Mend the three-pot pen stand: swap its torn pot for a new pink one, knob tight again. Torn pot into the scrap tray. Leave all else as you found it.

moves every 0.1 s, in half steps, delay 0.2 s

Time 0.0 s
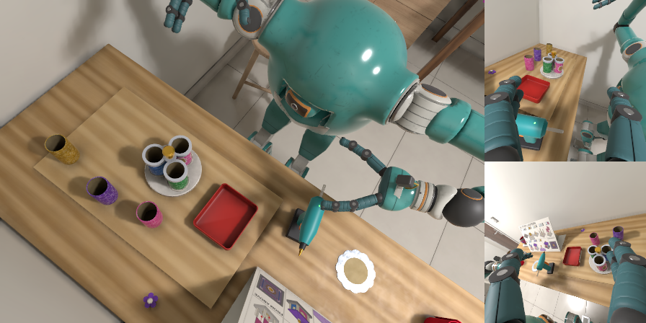C567 R491599356493541409414544527126t500425646i512574647m488574647e450622445 L564641302412531536533486593126t500575645i512426647m488426647e688630300

hold
B500503500
B500510500
B499517500
B499521500
B499521500
B500514500
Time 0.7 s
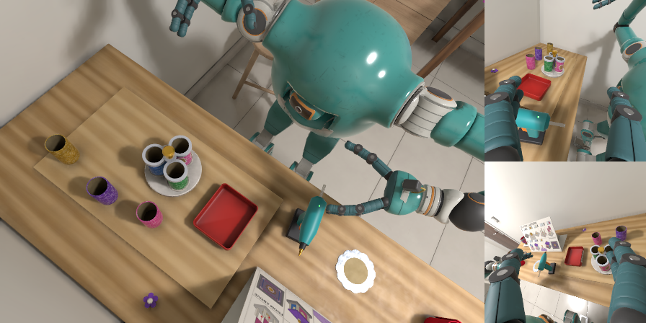C567 R497599353493541409414544526126t500425646i512574647m488574647e455622441 L570641298412531536533486593126t500575645i512426647m488426647e693630297

hold
hold
hold
hold
hold
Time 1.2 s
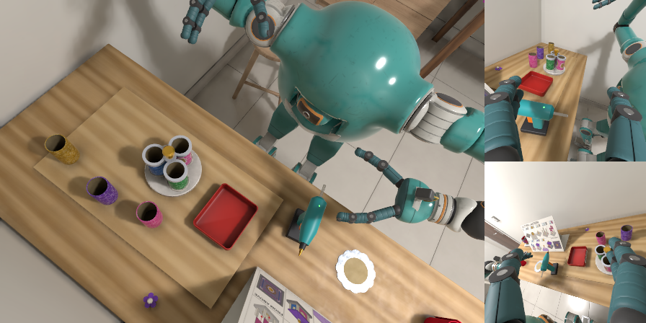C567 R499599351493541409414544527126t500425646i512574647m488574647e458622439 L572641296412531536533486593126t500575645i512426647m488426647e696630294

hold
hold
R494512495507508482500t500506500i500494500m500494500 L519484488504500492500t500494500i500506500m500506500
R489526486512518463500t500512500i500488500m500488500 L541466471511500484500t500488500i500512500m500512500
R484538479517528447500i500489500m500489500 L562450460517494479500t500488500i500512500m500512500
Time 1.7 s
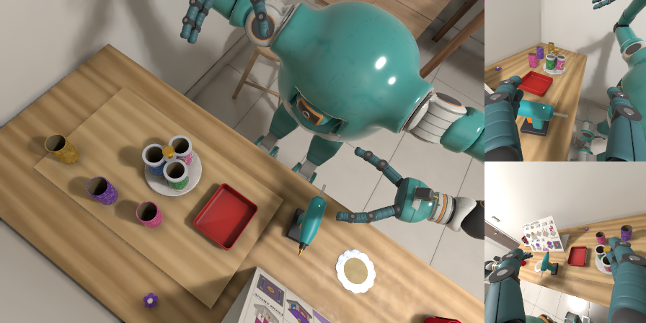C567 R499600350493543410417548529126t500426646i512572647m488572647e458622439 L574640295413533536533484593126t500574646i512427647m488427647e696630295

R480546477521538436500t500510499i500490499m500490499 L579442455521488479500t500490500i500511500m500511500e522504531
R477550477523544432500t500507500i500489500m500489500 L593438457523478487500t500493500i500511500m500511500e533512553
R478552474523548432500t500506500i500489500m500489500 L602440462522468503500t500495500i500511500m500511500e543534576
R478550474526552435500t500505500i500488500m500488500 L603450467521462534500t500495500i500511500m500511500e551578607
R479550476527554439500t500506500i500489500m500489500 L594464471517468562500t500494500i500510500m500510500
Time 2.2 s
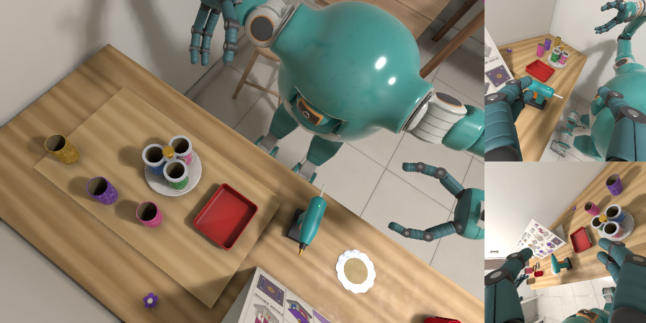C567 R493614344494566425480573566093t500442646i512553647m488553647e461616441 L599623283409532526512462592093t500558646i512447647m488447647e704634307

R481548475523556445500t500507500i500489500m500489500 L554480479507490578500t500493500i500504500m500504500e507636558
R478548474522556450500t500508500i500488500m500488500 L509492486496512584500t500492500i500504500m500504500e470646488
R479546476521554459500t500509500i500488500m500488500 L464494495489528571500t500499500i500501500m500501500e447620427
R480540477520552464500t500509500i500489500m500489500 L432488507485536552500t500494500i500508499m500508499
R481534479519550465500t500509500i500495500m500495500 L418480515481540537500t500498500i500501500m500501500
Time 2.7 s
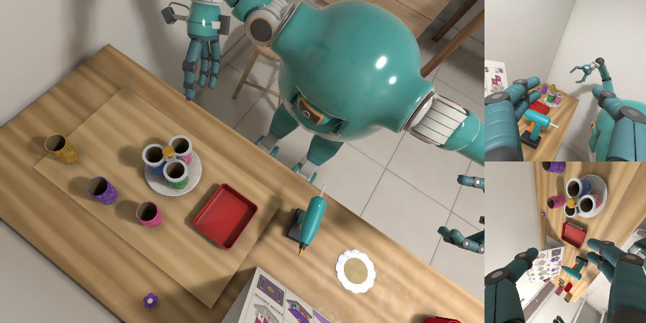C567 R487628338495583445548550572066t500453646i512536647m488536647e468602439 L604617279411467531540476589079t500551646i512455647m488455647e702668314

R481536479518552468500t500509500i500496500m500496500 L414478516477540515500t500495500
R481536479519552473500t500511500 L411476515472536496500t500498499
R483532481517548477500t500503499i500495499m500495499 L419478512473532488500e440408395
R485524484512538483500t500501500i500499500m500499500 L436484506479522486500e454410427
R489516489509528488500t500502500i500498500m500498500e505488474 L453490501482512483500e472420456
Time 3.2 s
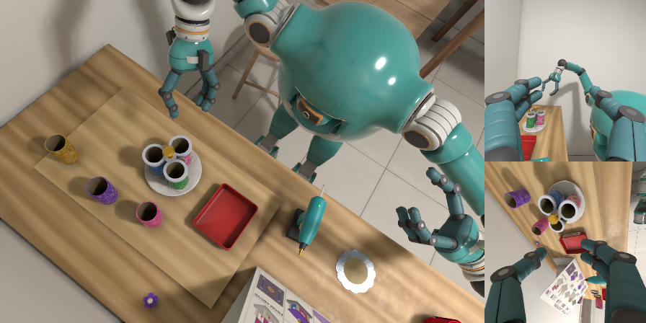C567 R483637333496592462584523548049t500465646i512531647m488531647e477586430 L583612283430470564568496573073t500546645i512456647m488456647e682662280

R493514490507522490500t500513498i500493499m500493499e496498475 L462494499484508482500
R493514490508522491500t500505500i500501500m500501500e496498475 L462492499484508482500
R491514489508522491500i500502500m500502500e496498475 L460492498485508484500
R490514490508524491500e496498475 L462494499485508484500e458454472
R487516487510530493500e496498468 L453502501485504477500e449478466
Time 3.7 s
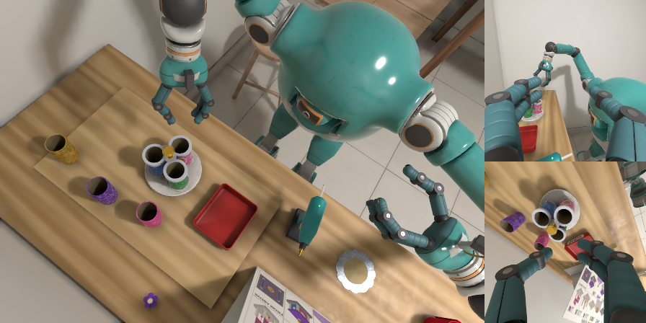C567 R480641330498595470595511528040t500471645i512528646m488528646e477584422 L572610284434492575575496566073t500546645i512456647m488456647e673641270

R487522483513538490500e494500456 L442512504483500465500e435490461
R484526479514542489500e495502451 L435518504484498459500e423494458
R481526479516546488500e493506445 L430522508483494455500e417488460
R478530474519556488500e490512434 L423532511481478439500e412476467
R475536471523564490500e484524424 L414542513477462424500e400466471
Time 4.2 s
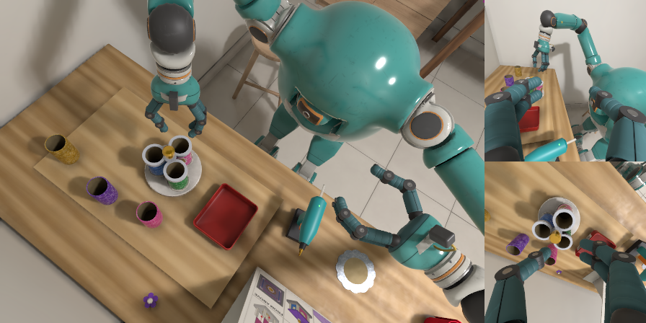C567 R475648325499599486599499487044t500469646i512530646m488530646e476584410 L554616285438530573570478568073t500546645i512456647m488456647e654637259

R478532474521556494500e476538435 L408554515478444419500e399444479
R481524482515540496500e470544455 L405562517479430420500
R490512493506522498500e479530479 L409566519478420429500
Re492512496 L410572521475414441500
L416576522470408455500
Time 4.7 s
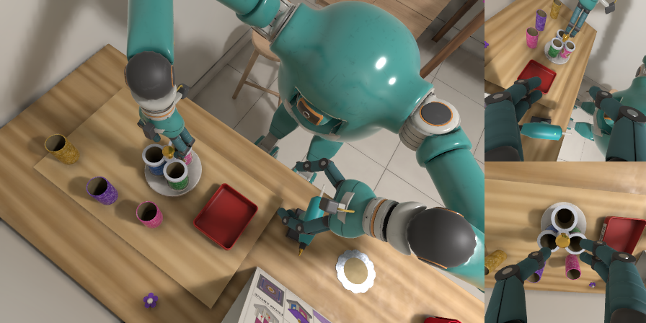C567 R471654321500600500587500450044t500469646i512530646m488530646e471593396 L531631287449579532505465594073t500546645i512456647m488456647e625621255

L419578522467406467500
R500500500500500500500 L432566519468420482500
R500500500 L451550515471440492500e404466549
L474530509482464496500e443478534
L491512504493486500500
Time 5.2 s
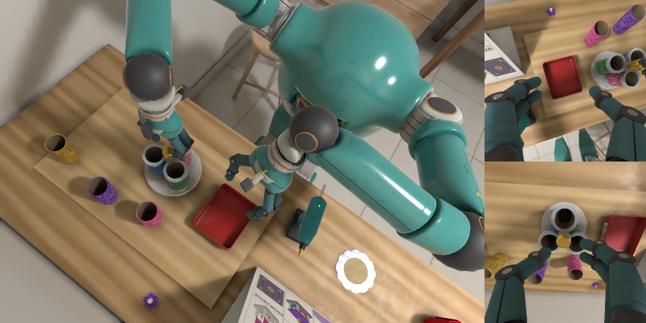C567 R471654321500600500587500450044t500469646i512530646m488530646e471593396 L512650291470592475432498573073t500546645i512456647m488456647e592606266

hold
hold
R500506500500514500500
R498510501500532500500
R497516502500550500500
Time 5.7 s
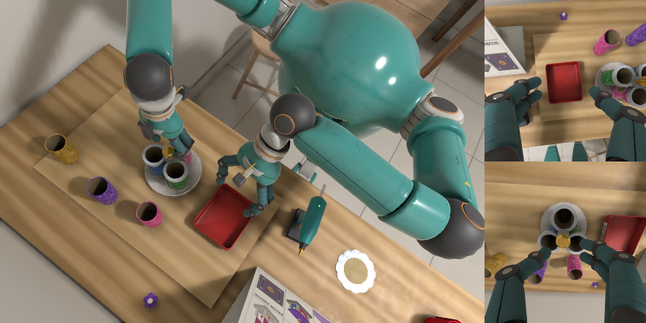C567 R471655321500600500585500447044t500469646i512530646m488530646e471593396 L511651291472591470428500569073t500546645i512456647m488456647e590605268

R495522504500562500500e498502504
R496526505500558500500
R497528502500546500500t500504500i500496500m500496500
R498530501500526500500t500511500i500488500m500488500
R498534501t500503500i500498500m500498500
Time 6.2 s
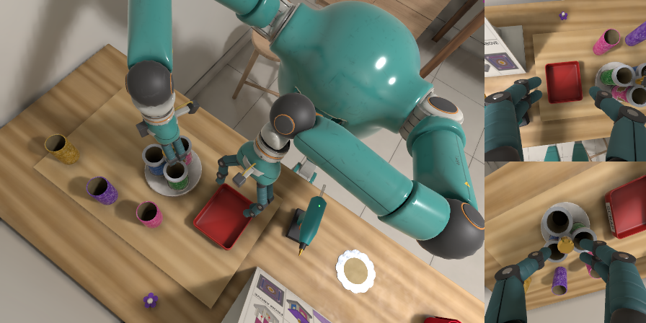C567 R470661322500600500549500413043t500470646i512530646m488530646e471593396 L511651291472591470428500569073t500546645i512456647m488456647e590606268

R498522501t500502500i500498500m500498500
R500508500499500498500t500502500i500498500m500498500
Rt500507498i500494499m500494499
R500500500500500500500t500503500i500497500m500497500
hold
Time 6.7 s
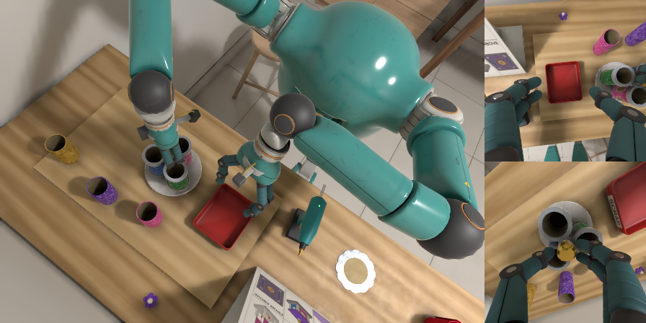C567 R470666322500600500546500411028t500478645i512522646m488522646e470594396 L511651291472591470428500569073t500546645i512456647m488456647e590606268

R500500500500498500500t500504499i500497499m500497499
R500502500500486500500t500510497i500493498m500493498
R500504500500468500500t500512495i500491497m500491497
R500502500500434500500t500511496e488514501
R500502500500400500500t500511496i500491497m500491497
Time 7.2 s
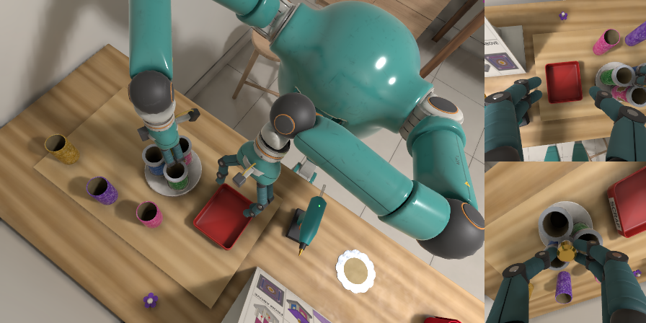C567 R470666322500600500561500421022t500481644i512520646m488520646e470594396 L511651291472591470428500569073t500546645i512456647m488456647e590606268

R499502498501384502500i500491498m500491498 L500500500
R500500500500382503500e489518499
R500500500498382501500
R500500500500380500500
R500500500501380502500e492514496
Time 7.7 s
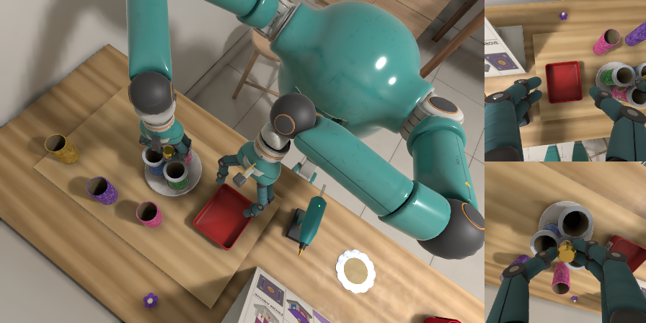C567 R470666322500600499600500506021t500481645i512519646m488519646e467598396 L511651291472591470428500569073t500546645i512456647m488456647e590606268

R500500500501382502500
R501500502500382500500
R501500502498382501500e491514502
R501500502500382503500
R501500502500380503500
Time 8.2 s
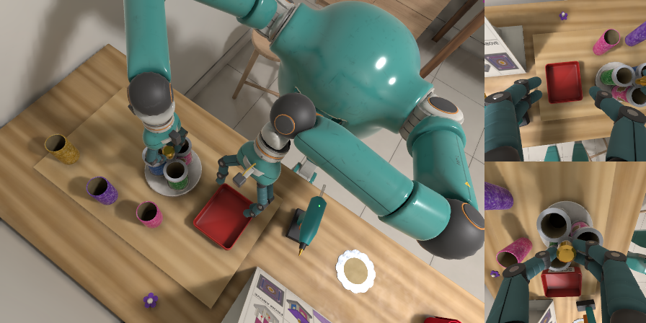C567 R470666321500600500527500596021t500480645i512518646m488519646e465602396 L511651291472591470428500569073t500546645i512456647m488456647e590605268

R501500502500380500500e493512500
R500500503500382500500
R500500503498382501500
R501500502500382503500e494512502
R500500503501382502500
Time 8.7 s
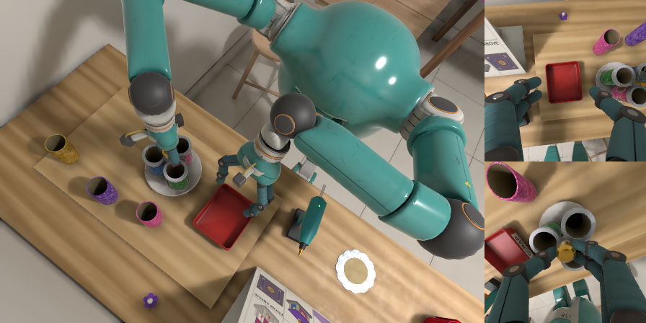C567 R470666321500600500433500574021t500480645i512518646m488518646e463604396 L511651291472591470428500569073t500546645i512456647m488456647e590605268

R500498503500382500500
R500498503500382500500e494512502
R498498501498382501500
R498498501498382501500
R498498501498380501500t500509497i500495498m500494498e496510501
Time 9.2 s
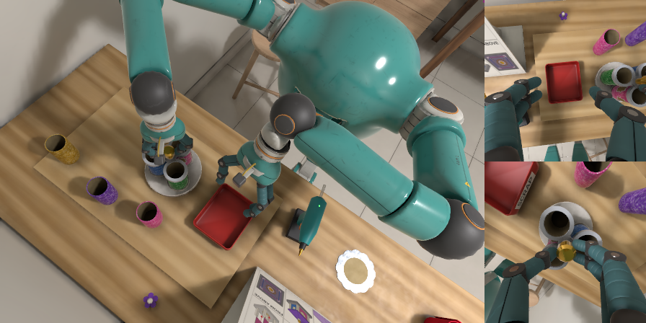C567 R470666322500600500408500461021t500480645i512518646m488519646e462607396 L511651291472591470428500569073t500546645i512456647m488456647e590606268

R498498501501380502500t500503499i500498499m500498499
R498498501501390502500t500499500i500501500m500501500
R498498501500432500500t500498500i500502500m500502500
R498500501500484500500t500497500i500503500m500503500
R500500500500546500500t500496500i500503500m500504500e498502501
